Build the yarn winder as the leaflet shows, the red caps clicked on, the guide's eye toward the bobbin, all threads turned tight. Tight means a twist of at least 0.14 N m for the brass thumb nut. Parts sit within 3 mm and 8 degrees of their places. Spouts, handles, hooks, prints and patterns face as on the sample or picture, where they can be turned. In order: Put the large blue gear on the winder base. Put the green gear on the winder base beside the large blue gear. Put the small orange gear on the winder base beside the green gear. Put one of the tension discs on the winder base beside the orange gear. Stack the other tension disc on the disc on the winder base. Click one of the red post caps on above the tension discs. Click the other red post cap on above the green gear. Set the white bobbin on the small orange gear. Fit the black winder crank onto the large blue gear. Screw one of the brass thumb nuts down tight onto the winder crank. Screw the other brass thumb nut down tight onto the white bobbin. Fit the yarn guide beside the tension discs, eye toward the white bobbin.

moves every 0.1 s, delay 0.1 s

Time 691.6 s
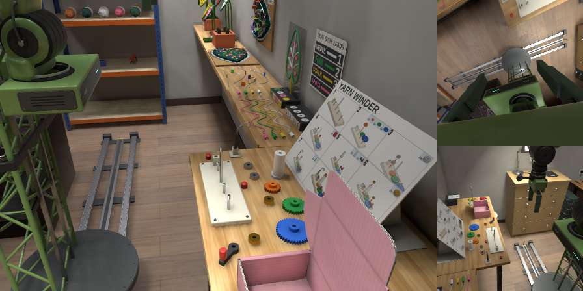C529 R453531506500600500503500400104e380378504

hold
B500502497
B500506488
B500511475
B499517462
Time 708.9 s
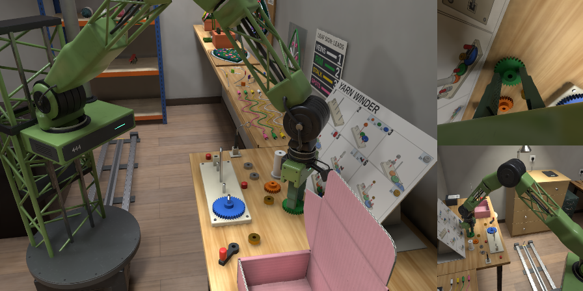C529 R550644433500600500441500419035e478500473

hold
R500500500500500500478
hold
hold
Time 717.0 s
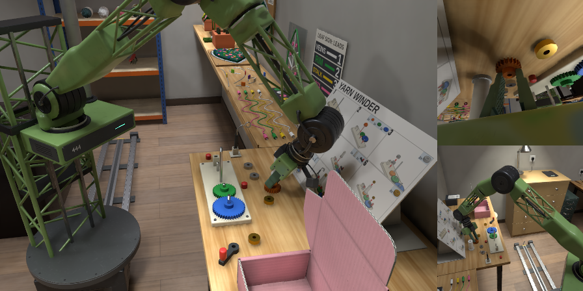C529 R536643455462587532435500424022e485509474

R500484500
R500470500
R498459500500501500500
R490451501
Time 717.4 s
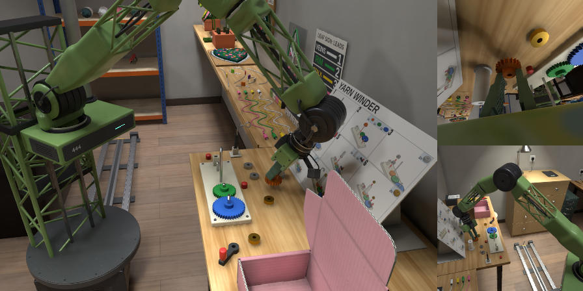C529 R536634455462587532435500424022e483505475

R481451502500501500500
R469458503
R458466504500501501500
R452472504
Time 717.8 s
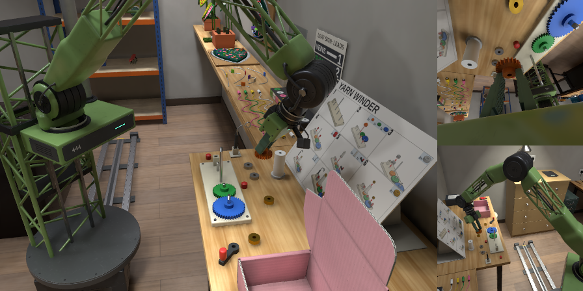C529 R525614456463587533433500425022e471490479

R451477505
R453487504501501500500
R458496503
R473505502
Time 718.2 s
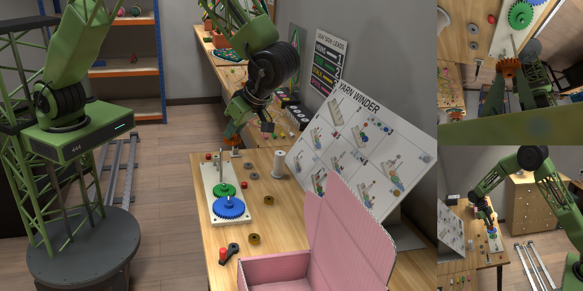C529 R502606458464587534432501426022e453474482

R489511501
R498510500
hold
hold
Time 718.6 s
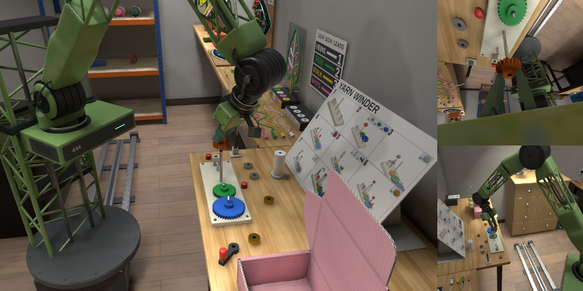C529 R499610458463587534432500426022e452474481

R501500500
hold
hold
R500503500
R500507499
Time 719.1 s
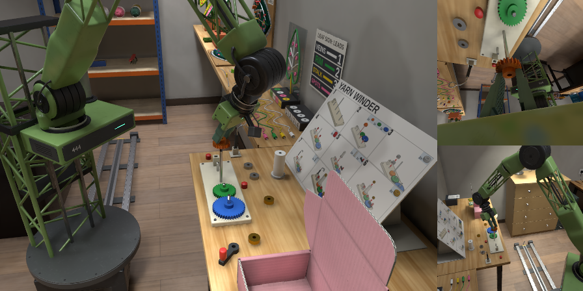C529 R500609458463587534432500426022e452474481

R500510499
R500512500
R500518500
R500524500
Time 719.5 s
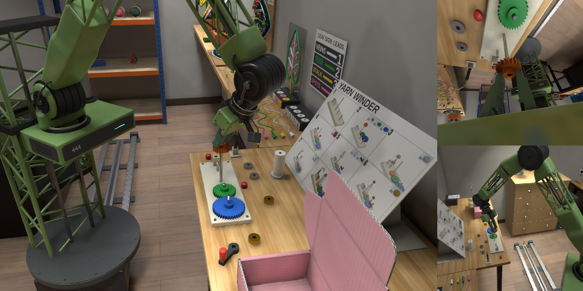C529 R499614458463587534432500426022e454476480

R501528500
R501527500499500500500
R500527500
R500527500
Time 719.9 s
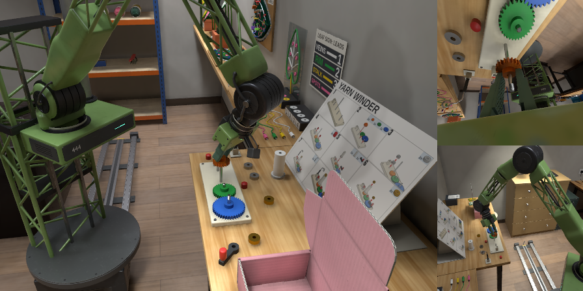C529 R500625458463587534432500426022e460482477

R500526499
R500524499
R500518500
R500511500
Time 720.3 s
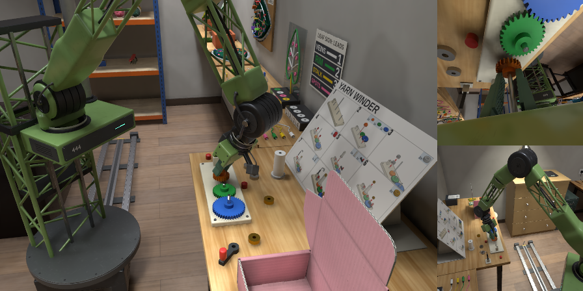C529 R500636458463587533432500426022e465488473

R500505500
hold
hold
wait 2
R500500500500500500510
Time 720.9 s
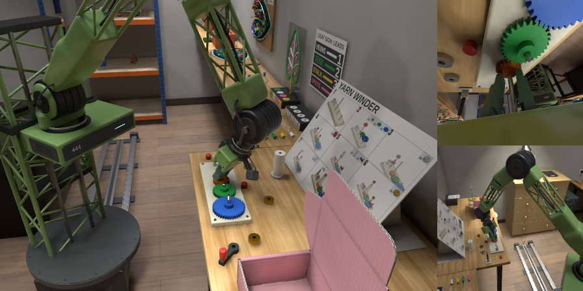C529 R500639458463587533432500426022e467490472

hold
hold
hold
R500497500
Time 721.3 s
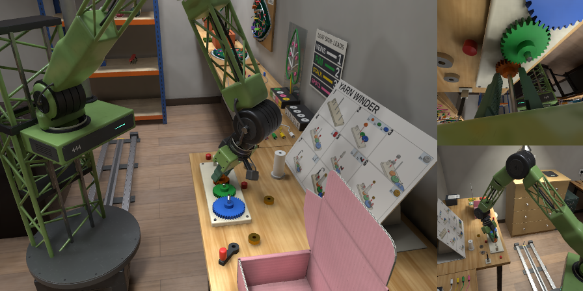C529 R500639458463587533432500426033e467490472

R500491500
R500481500
R500468500
R500458500
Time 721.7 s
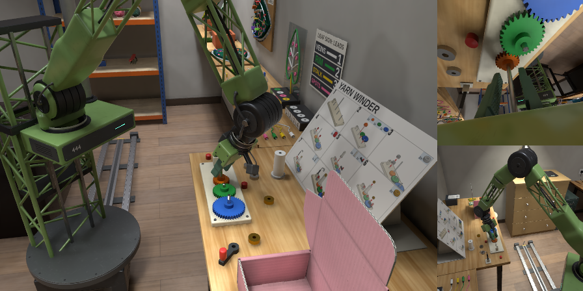C529 R500633458463587533432500426033e464487474

R500451500
R501450500499500498507
R504450500495500495500
R513466504493500492500
